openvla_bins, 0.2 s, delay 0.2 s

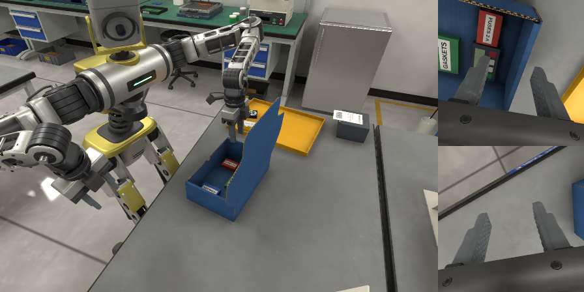R -279 119 662, 15 59 79, 54 -72 44, 50. L 63 -40 956, 9 81 59, 50 -55 67, 49. Base. Camera 702, 1 -77 -64

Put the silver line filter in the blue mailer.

128 128 128 128 128 128 115 143 105 154 127 122 123 195 128 128 128
